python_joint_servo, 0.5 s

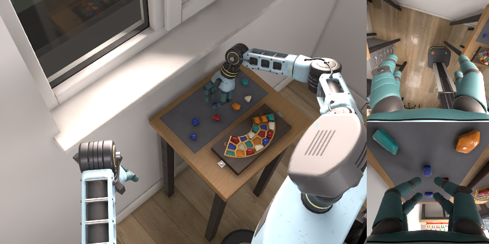R joints 41 58 -55 71 -85 67 12, 500 -353 48, 8 40 -91, -98 20 0, 23, tips 18 -20 131, 19 20 131, -19 19 131, -19 -19 131. L joints 124 50 -105 101 -67 97 -41, 457 219 390, 0 0 -100, 0 -100 0, 112, tips 19 66 131, 19 -66 131, -19 -66 131, -19 66 131. Torso joints 794. Base. Camera 131 406 1366, 27 -41 -87, -81 -58 2
right.servo_j([0.707, 1.013, -0.961, 1.244, -1.491, 1.171, 0.203])
right.gripper.move(0.023)
right.move_thumb(0.018, -0.020, 0.131)
right.move_index(0.019, 0.020, 0.131)
right.move_middle(-0.019, 0.019, 0.131)
right.move_ring(-0.019, -0.019, 0.131)
left.servo_j([2.160, 0.878, -1.834, 1.758, -1.172, 1.697, -0.714])
left.gripper.move(0.112)
left.move_thumb(0.019, 0.066, 0.131)
left.move_index(0.019, -0.066, 0.131)
left.move_middle(-0.019, -0.066, 0.131)
left.move_ring(-0.019, 0.066, 0.131)
torso.move(0.794)
base.move(0.000, 0.000, 0.000)

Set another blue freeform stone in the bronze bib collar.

right.servo_j([0.700, 0.997, -0.965, 1.221, -1.497, 1.155, 0.188])
right.move_index(0.019, 0.019, 0.131)
right.move_ring(-0.019, -0.020, 0.131)
